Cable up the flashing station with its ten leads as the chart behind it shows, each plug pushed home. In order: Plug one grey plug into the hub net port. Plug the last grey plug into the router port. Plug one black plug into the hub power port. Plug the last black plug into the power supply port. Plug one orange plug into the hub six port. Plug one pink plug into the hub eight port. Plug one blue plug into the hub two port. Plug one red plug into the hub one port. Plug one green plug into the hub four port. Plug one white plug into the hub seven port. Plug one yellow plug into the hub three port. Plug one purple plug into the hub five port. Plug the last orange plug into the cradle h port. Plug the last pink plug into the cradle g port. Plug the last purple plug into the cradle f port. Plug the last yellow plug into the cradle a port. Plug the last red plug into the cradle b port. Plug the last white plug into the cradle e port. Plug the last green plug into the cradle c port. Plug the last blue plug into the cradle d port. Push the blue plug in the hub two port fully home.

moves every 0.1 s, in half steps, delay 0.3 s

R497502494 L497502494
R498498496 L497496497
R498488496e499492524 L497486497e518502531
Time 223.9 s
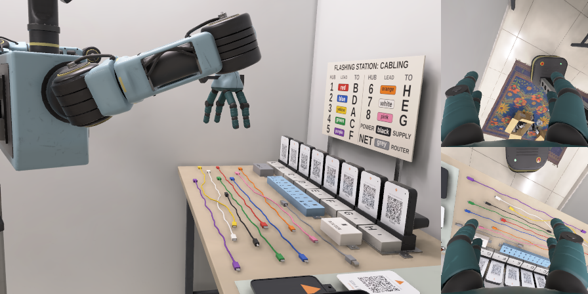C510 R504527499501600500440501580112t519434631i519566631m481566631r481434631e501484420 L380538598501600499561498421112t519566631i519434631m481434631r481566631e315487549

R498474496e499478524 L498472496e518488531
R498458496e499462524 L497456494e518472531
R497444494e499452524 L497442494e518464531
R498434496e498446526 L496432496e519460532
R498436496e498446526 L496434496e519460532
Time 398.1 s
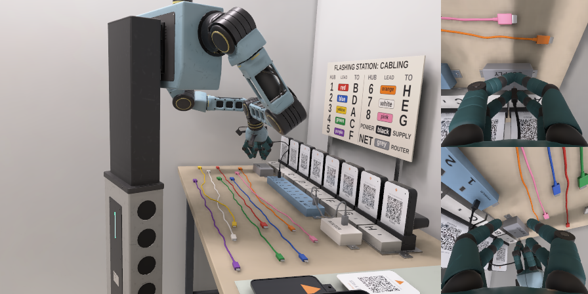C510 R539571617516587548405500532039t519473631i519527631m481527631r481472631e546523515 L543581655514599505479498598000t519505627i519495627m481490630r481510631e460519638

Lt500498499i500503498m500510496r500490496
Lt500485492i500521488m500525486r500474486
R498494496 Lt500475485i500533476m500537474r500463474
R497478489 Li500531477m500538473r500462472
R495458476500498500500 Lt500485491i500522485m500531481r500469480
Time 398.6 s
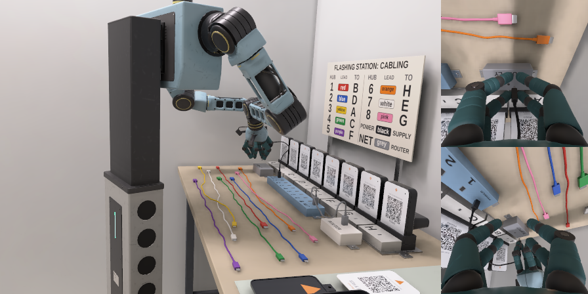C510 R539571617516587548405500532039t519473631i519527631m481527631r481472631e546523515 L543581656514599505479498598002t519509629i519491629m481489631r481512631e460519638

R496438455497492500500 Lt500491496i500514492m500522488r500477488
R501432432494484500500 L497494497t500497499i500505497m500513494r500486493
R510446405490472499500 L493484496t500504502i500496502m500504498r500495498
R519464386486462498500 L487470493t500504502i500495503m500504499r500496499
R524480372483454498500 L480450492i500496502m500504499
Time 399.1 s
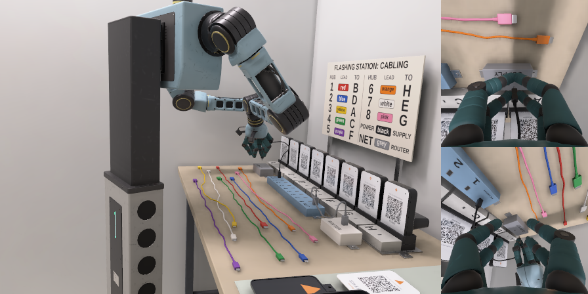C510 R538566614515587548405500530039t519473631i519527631m481527631r481472631e548522513 L543581656514599505479498598000t519505627i519495627m481490630r481511631e460519638

R525486368483452498500 L471436490t500494497i500508496m500515494r500485493
R527488366483450498500 L466426490497500500500t500482490i500525484m500529483r500470482
R527488366481450496500 L461432480493498499500t500475484i500535473m500539471r500461470e465500511
R527488366480450498500 L453450459486494498500t500481488i500527480m500534476r500465476
R527488366480450498500 L447472434477490495500t500488493i500519488m500527484r500473484
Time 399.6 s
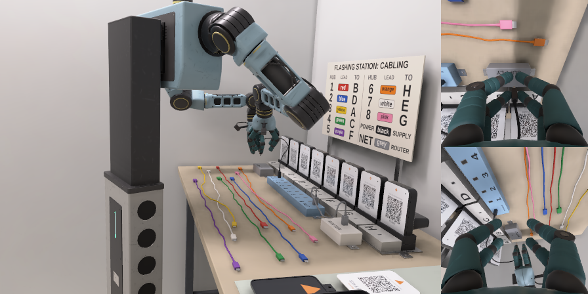C510 R541559592506590543400503506039t519473631i519527631m481527631r481472631e557515495 L540574655514599505479497598000t519508629i519491629m481489631r481512631e457518640

R525488365480450498500 L438496409467486494500t500494497i500510495m500518491r500481491
R525488365482450499500 L433512390460482493500t500501500i500501499m500509496r500491496
R525488368482450499500 L430522382457480493500t500504502i500495502m500503499r500496499
R523490376482454499500 L428526378456480492500t500504502
R519492397484462499500 L428528378456480492500t500501501i500498501m500506498r500494498
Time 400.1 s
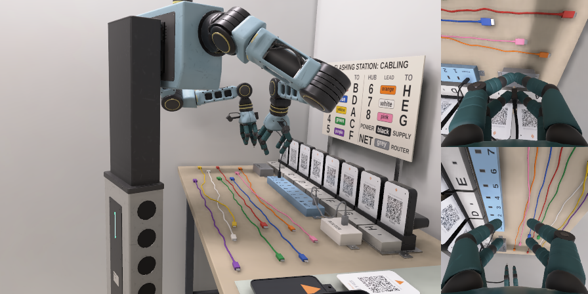C510 R547557565495595532404504472039t519473631i519527631m481527631r481472631e561501472 L531565646517599496475508596000t519505628i519495627m481490630r481511631e446520640

R514494423489472498500 L428528378454480490500t500488494i500516491m500522488r500477488e405524444
R507496454493482499500 L429528376454480490500t500478487i500531479m500535477r500464476e403518437
L428528378454480490500t500478485i500532476m500538472r500462472e402510433
L431528381456480492500t500485491i500523485m500531481r500469480e404500432
L437528392460482493500t500491495i500514492m500523488r500477487e414494436
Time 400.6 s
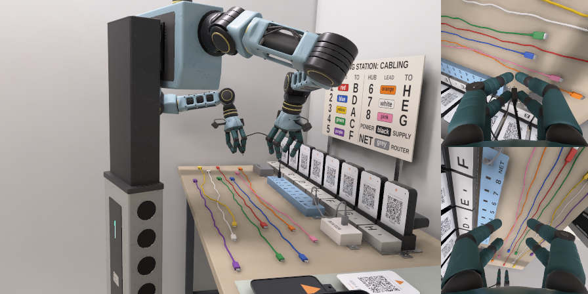C510 R551555542489598519416501446039t519473631i519527631m481527631r481472631e558487457 L517570622525593471464536586000t519506628i519493628m481489631r481511631e428526632

L451530415467486494500t500498499i500505497m500514494r500486493
L466534443479490496500t500504502i500495502m500504498r500496498
L482538469t500504502i500495502m500504498
L491540486
L496540496499500499500t500494497i500508496m500515493r500485493
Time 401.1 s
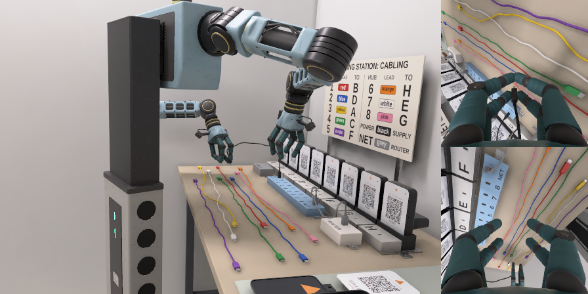C510 R551555539488598517418500442039t519473631i519527631m481527631r481472631e557485455 L505576599535580451456560567000t519506628i519495627m481489631r481511631e409527619

L497540500t500482490i500524485m500529483r500471482
L497540500t500475484i500534474m500539472r500461471
L497540500500500500500t500481489i500527481m500534477r500465477
L496540499t500488494i500519489m500526485r500473485
L499538499t500494497i500510495m500518491r500481491
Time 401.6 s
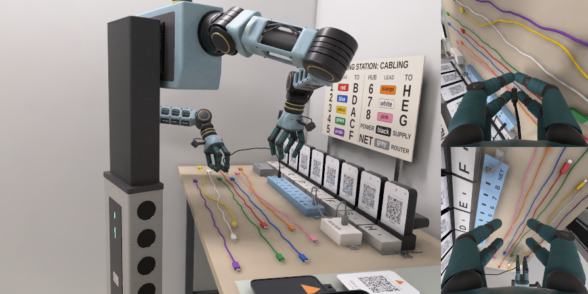C510 R551555540488598517418500442039t519473631i519527631m481527631r481472631e557485455 L503583595537577447456564563000t519505628i519494627m481489630r481511630e408527616

L499532499t500500501i500501500m500509496r500490496
L499524499t500504502i500495502m500503499r500496498
Li500495502r500495499
hold
Lt500494497i500509496m500515494r500485494
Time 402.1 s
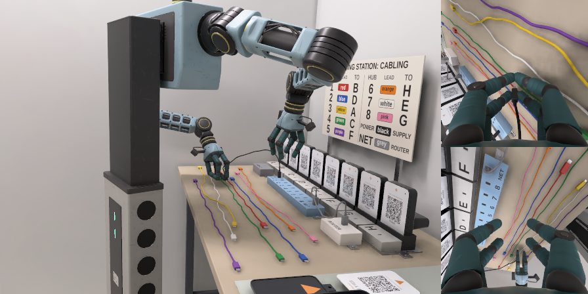C510 R551555539488598517418500442039t519473631i519527631m481527631r481472631e557485455 L503591595537576447456564562000t519506628i519494627m481490630r481511631e409528615

Lt500482490i500525485m500529483r500470482
Lt500475483i500535473m500539471r500461470
Lt500481488i500527480m500534476r500465475
Lt500488493i500519488m500527484r500473483
L499500501t500494497i500510494m500518491r500481490
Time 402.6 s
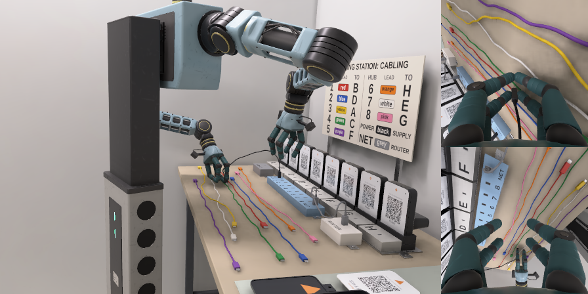C510 R551555539488598517418500442039t519473631i519527631m481527631r481472631e557485455 L503593595537577447456564563000t519505628i519494627m481490630r481511631e410529615

L497500503t500500501i500501500m500509497r500490496
R497500500 Lt500504502i500495502m500503499r500496498
hold
Lr500495498
Lt500493497i500509496m500515493r500485493
Lt500482490i500525485m500529483r500470483
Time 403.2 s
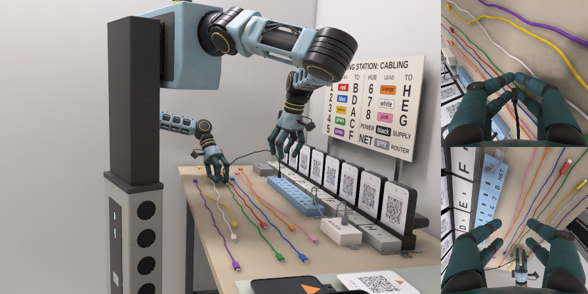C510 R551555540488598517418500442039t519473631i519527631m481527631r481472631e557485455 L503593595537577447456564562000t519507629i519492628m481489631r481512631e410529615

Lt500475484i500534474m500539471r500461471
Lt500482489i500527481m500534477r500466477
Lt500486491i500522485m500530481r500470481
L497502500t500503499i500504496m500513492r500487492
Lt500526504i500476504m500487500r500513500
Lt500537504i500462505m500474501r500526501
Lt500531503i500465505m500471501r500529501
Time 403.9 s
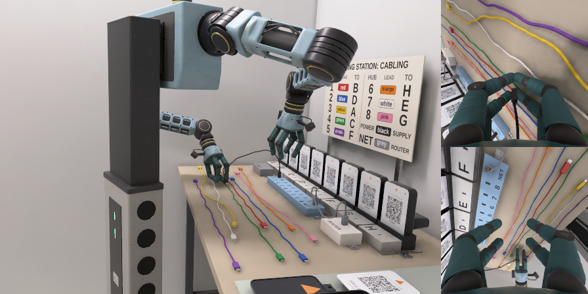C510 R551555540488598517418500442039t519473631i519527631m481527631r481472631e557485455 L503593595537577447456564563000t519505628i519495627m481490630r481510630e410529615

L499498501t500516500i500479501m500480500r500520500
L497500503t500513500i500493500m500492500r500508500
L496498504t500512500r500504500
L495496506t500512500i500501500r500504500
L495494506t500512500
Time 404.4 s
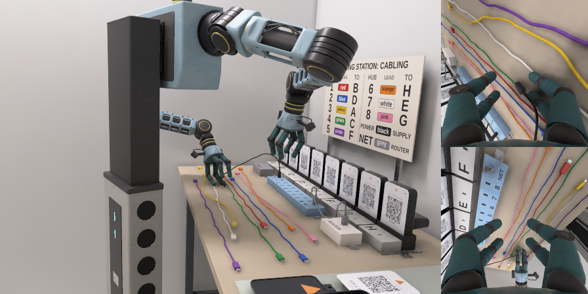C510 R551555539488598517418500442039t519473631i519527631m481527631r481472631e557485455 L503593595537576447456564562053t519531631i519462632m481464631r481534631e410528615

L493492504i500502500r500501500
R497498500 L494490503
L493488504r500499500
L492484509
L491478513t500502500i500501500e487492502
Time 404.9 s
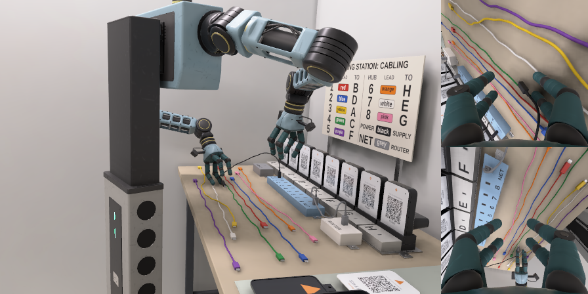C510 R551555539488598517418500442039t519473631i519527631m481527631r481472631e557485455 L502592595537577447455564562061t519538631i519461631m481463631r481538631e409528615

L488472516t500496500
L486468517t500494500i500501500
L484468518t500494500
L485468519
L485468519
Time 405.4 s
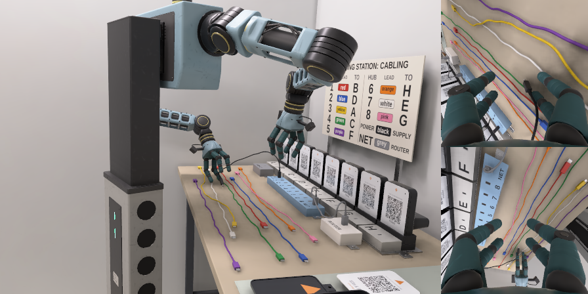C510 R551555540488598517418500442039t519473631i519527631m481527631r481472631e557485455 L501588597537577448456564562065t519543631i519462631m481463631r481538631e407527616

L484468518
L484468518
L484468518
L485468519
L486470517
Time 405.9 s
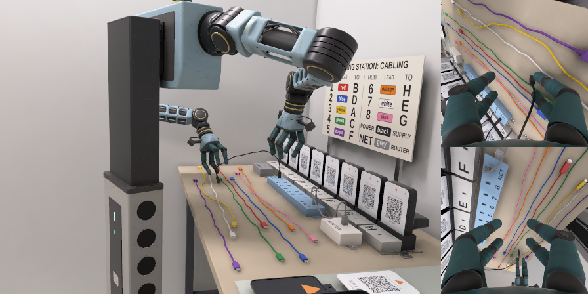C510 R551555540488598517418500442039t519473631i519527631m481527631r481472631e557485455 L498582601537577448455564563059t519537631i519462631m481463631r481538631e404524619

L488476513
L492482509
hold
hold
L497498500
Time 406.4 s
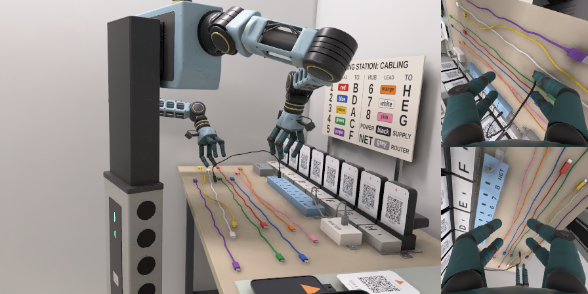C510 R551555540488598517418500442039t519473631i519527631m481527631r481472631e557485455 L496576605537577448456564563059t519537631i519462631m481463631r481538631e401520622

hold
hold
hold
hold
hold
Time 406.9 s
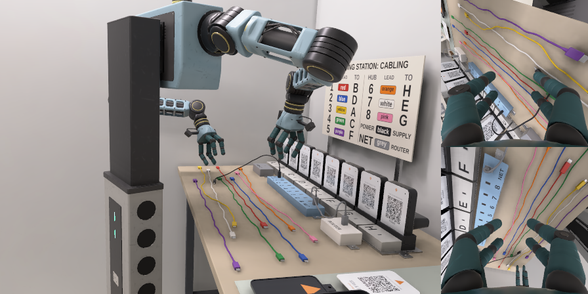C510 R551555540488598517418500442039t519473631i519527631m481527631r481472631e557485455 L495574606537577447456564563059t519537631i519462631m481463631r481537631e400520622

hold
R496506507 L506484500t500495500i500510500m500505500r500495500
R494514519 L514466502499500499500
R490526537 L530436506496500496500t500495500i500505500m500505500r500495500
R489536547 L541410509493500493500t500495500i500504499m500505499r500495500e529510519
R489536547500502500500 L550394508491500492500t500495500m500505500r500495500
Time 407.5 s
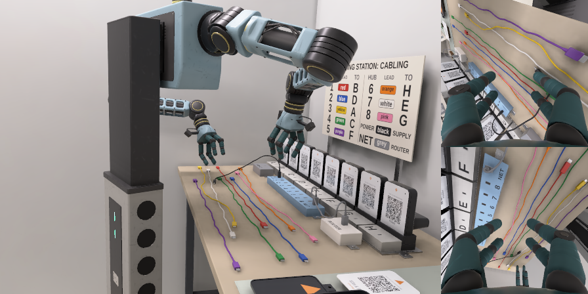C510 R551555540488598517418500442039t519473631i519527631m481527631r481472631e558485456 L495574606537577447456564562057t519537631i519464632m481463631r481537631e400520622

R490528540 L551390507491500492500t500496500m500505500r500495500
R491516524 L544406506493500493500t500494499i500510498m500509499r500491499
L533426503t500499500i500501500m500501500r500499500
L518454501r500500501
R499500499 Lm500498500r500502500
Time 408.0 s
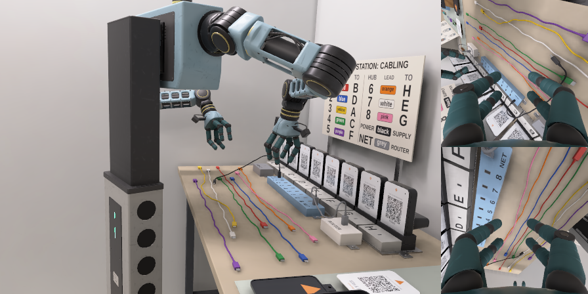C510 R550561548488598517418500443039t519473631i519527631m481527631r481472631e560494464 L503557607540573445458568560041t519529631i519471631m481471631r481530631e406521626

L501492499499500499500m500499500r500501500
hold
L499498499499500499500
hold
hold
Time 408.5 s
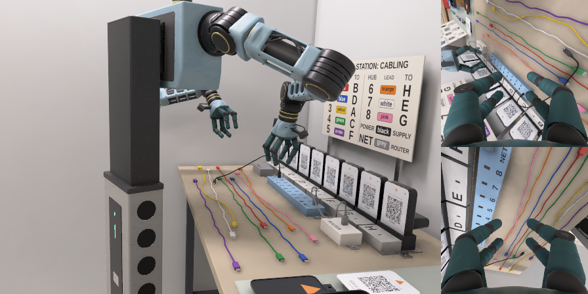C510 R549562549488598517418500443039t519473631i519527631m481527631r481472631e560496465 L508548608541571443459570558038t519527631i519473631m481473631r481527631e411522629

B502500505
B508501519
B517502537
L502502504 B524503552
B526503558
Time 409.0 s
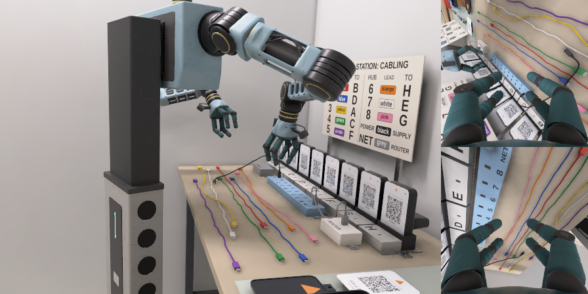C510 R549562550488598517419500442039t519473631i519527631m481527631r481472631e561496465 L507548608542571443459571558038t519527631i519473631m481473631r481527631e410522629

B524503555
B519502543
B511501524
hold
hold
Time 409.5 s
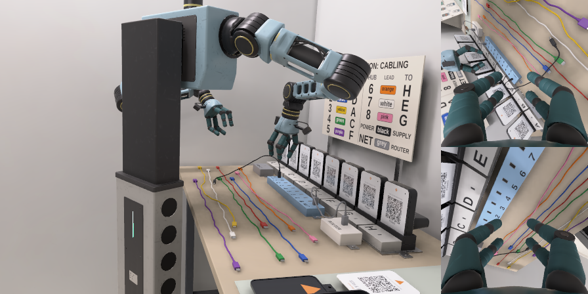C510 R554563576485598514430500428039t519473631i519527631m481527631r481472631e579496492 L503548625551571451449571549038t519527631i519473631m481473631r481528631e403522627

L498498496
hold
hold
hold
hold
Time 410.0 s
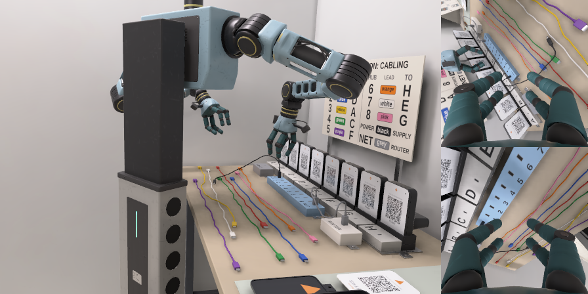C510 R554562578485598514432500426039t519473631i519527631m481527631r481472631e583495498 L501548626553571453448571548038t519527631i519473631m481473631r481528631e401522627

hold
hold
hold
hold
R485500505497506497500 L482500499
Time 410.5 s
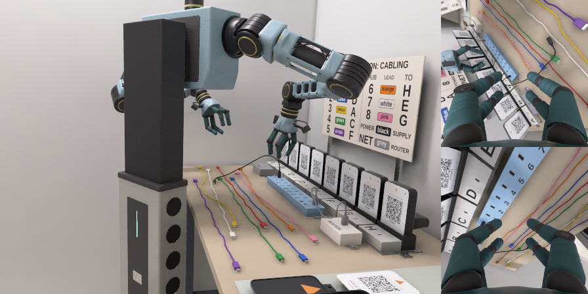C510 R554562579485598514432500426039t519473631i519527631m481527631r481472631e583495498 L501548627553571453448571548038t519527631i519473631m481473631r481528631e401522627

R465502511493512496500 L459500500
R436504522484522493500 L425498501
R410508531478530491500 L400498502
R395508539474538487500 L381500504e414448436
R388510543473540485500 L377500503499502501500e424450423
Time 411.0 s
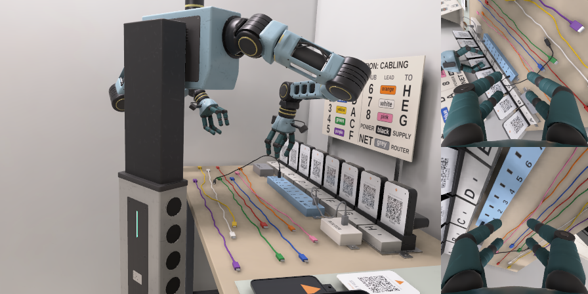C510 R551563580486598512429499429039t519473631i519527631m481527631r481472631e583497500 L498548627553571453448571548038t519527631i519473631m481473631r481528631e399521626

R385512543473542485500 L392500501e442460427
R385514543473542485500 L418500500e460468443
R385520543473542485500e422548636 L450500497
R385524543471540487500e425522638 L474500498
R387530542473540488500e424504634
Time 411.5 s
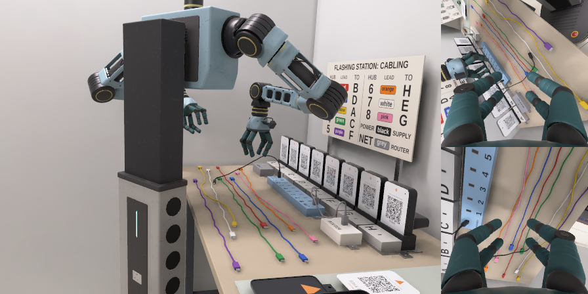C510 R531565588496600496413494450039t519473631i519527631m481527631r481472631e577512523 L476548628553570453448571547038t519527631i519473631m481473631r481528631e384511614

R388536540474540487500e419492624
R392546539476540488500e404498605
R401556536478538488500
R422564531483530492500
R444566524489522495500
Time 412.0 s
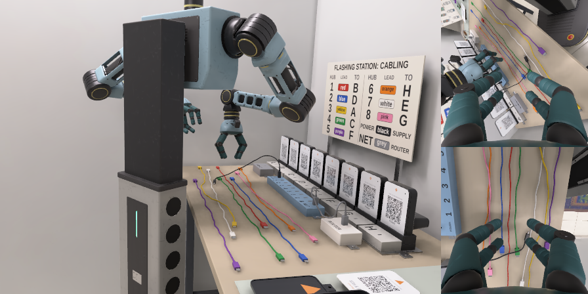C510 R508571596501597477403496478039t519473631i519527631m481527631r481472631e561517550 L471548628552571452448571548038t519527631i519473631m481473631r481528631e381509609

R469556518494512497500
R486544509
R496528504
R499516501
hold
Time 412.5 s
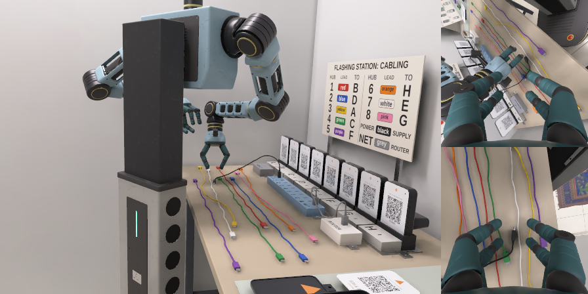C510 R495583602502594465400500496039t519473631i519527631m481527631r481472631e543519563 L471548628552571452448571548038t519527631i519473631m481473631r481528631e381509609

hold
hold
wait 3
R503498497 L504500496
hold
hold
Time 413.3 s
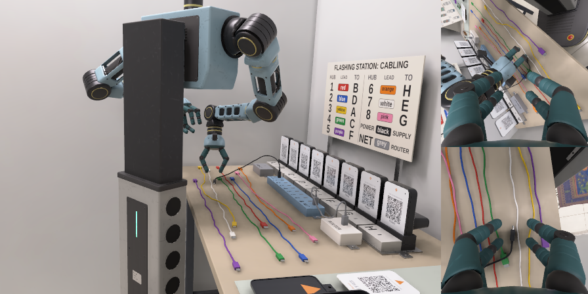C510 R495586603502594466400500496039t519473631i519527631m481527631r481472631e541519563 L471548628552571452448571548038t519527631i519473631m481473631r481528631e381509609

R501500496
L500498497
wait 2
R501504493500504500500t500511500i500489500m500489500r500511500
R502510489500508500500t500507499i500489498m500489498r500510498
R502520483500514500500t500503500i500496500m500496500r500503500
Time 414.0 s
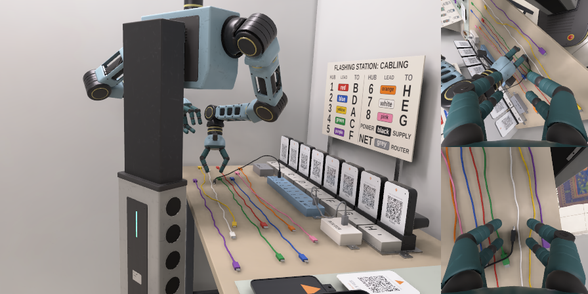C510 R495586603502594466400500496039t519473631i519527631m481527631r481472631e542519563 L472548628552571452448571548038t519527631i519473631m481473631r481528631e381509610

R502528480501514501500t500504500i500496500m500496500r500504500
R502534483501512501500
R502536489
R500532494t500505499i500492498m500492498r500507498
R500528497t500514495i500479491m500478491r500520492
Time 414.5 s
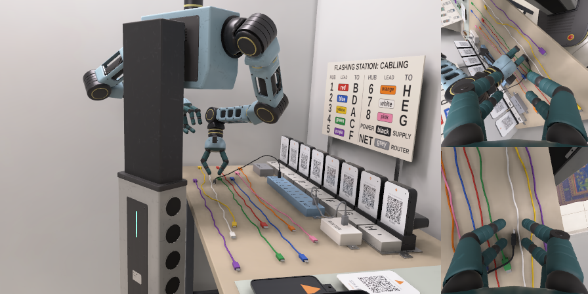C510 R495589601499594466400500501024t519479631i519520631m481520631r481479630e542521561 L472548628552571452448571548038t519527631i519473631m481473631r481528631e381509610

R500520497t500503499i500495499m500495499r500504499
R500514497t500496501i500506502m500506502r500496502
Rt500492503m500512504r500491504
R501508496m500514505r500491504
Rm500513504r500496502
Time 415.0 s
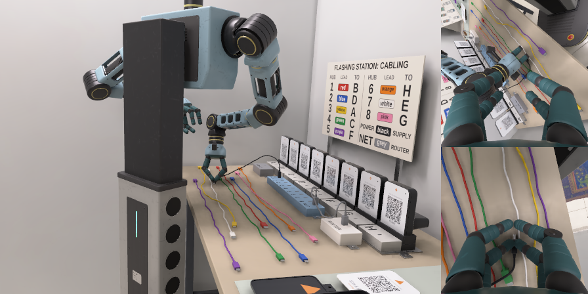C510 R496595600498594466400500505000t519491628i519505627m481505627r481492627e541522560 L472548628552571452448571548038t519527631i519473631m481473631r481528631e381509610

Rm500509503
Rm500501500r500500499
Rm500498500
Rm500497500
Rr500500501
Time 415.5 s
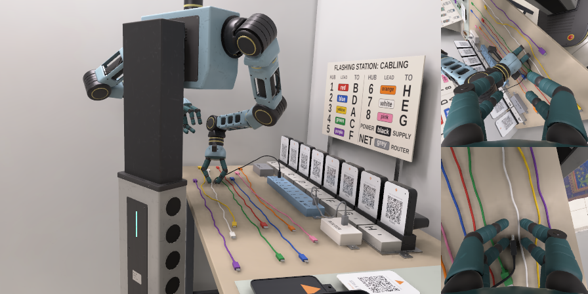C510 R496596600498594466400500505017t519484631i519516631m481519632r481483631e541522560 L472548628552571452448571548038t519527631i519473631m481473631r481528631e381509610

R501500499m500497499
R504500498
R506500500m500497499
Rm500499500
R504500498m500501500r500499500
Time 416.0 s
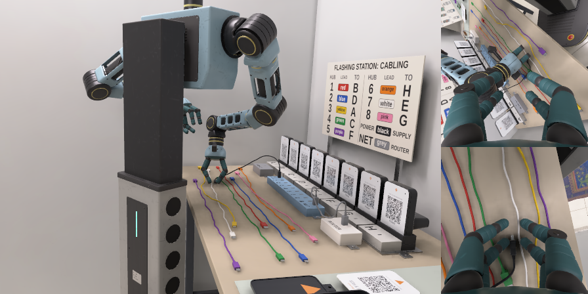C510 R496596600498594466400499504017t519484631i519516631m481518631r481483631e541522560 L472548628552571452448571548038t519527631i519473631m481473631r481528631e381509610

Rm500501500
hold
Rr500498500
hold
Rm500499500r500499500
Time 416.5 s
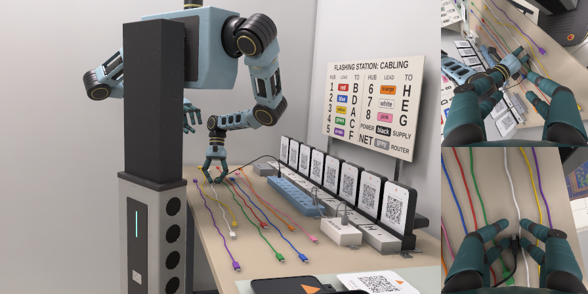C510 R496596600498594466400500504017t519484631i519516631m481516631r481485631e541522560 L472548628552571452448571548038t519527631i519473631m481473631r481528631e381509610

Rm500484494
Rr500514495
Rm500485493r500516494
Rm500485492
Rr500515493
Rr500515493
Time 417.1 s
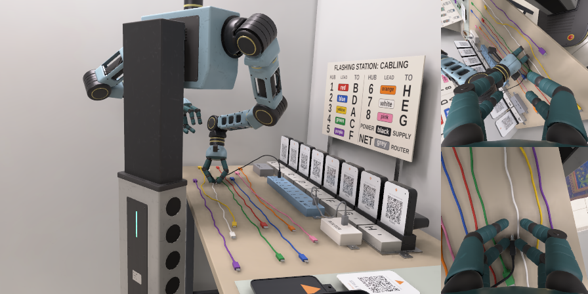C510 R496596600498594466400500505017t519484631i519516631m481508628r481485631e541522560 L472548628552571452448571548038t519527631i519473631m481473631r481528631e381509610

Rr500516493
Rm500486493
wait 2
R500492497 Lt500503500i500497500m500497500r500503500
R500484497
R504474498 Lt500502500r500502500
R508466500504496501500
R523462499510488504500
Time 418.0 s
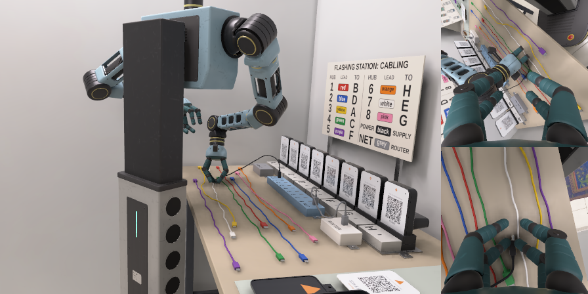C510 R496596600498594466400500505017t519484631i519516631m481507628r481486630e541522559 L472548628552571452448571548041t519529631i519472631m481472631r481529631e381509610

R537464502517480508500
R550468503522474509500
R557470504526472510500
R561472505527470512500
R560470504529468513500
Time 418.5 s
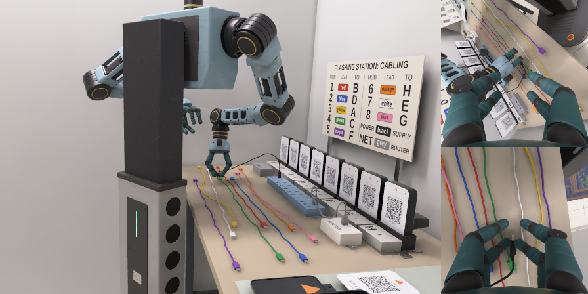C510 R500589601498596472400497498017t519484631i519517631m481507628r481486630e547521558 L472548628552571452448571548043t519530631i519470631m481470631r481530631e381509610

R557468504530466512500
R550464503530466512500 L503498497
R545460501532464513500 L518498492
R541456500532464513500 L539500485
R541454500533462514500 L571500476
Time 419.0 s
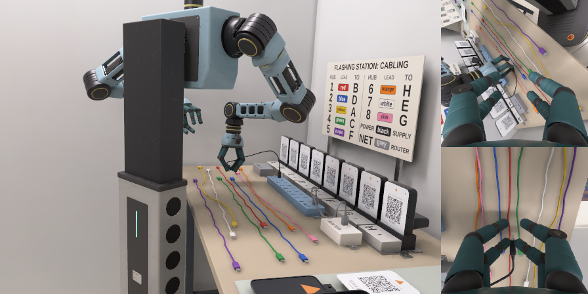C510 R512583602494599491404492475017t519484631i519517631m481507628r481486630e561518550 L472548628552571452448571548043t519530631i519470631m481470631r481530631e381509610

R541454500533464514500 L601500468
R541456503533464514500 L621500465
R541456503533464514500 L629500462e591562563
R540456502533464514500 L629500462e605568546
R538456500532464513500 L623502462
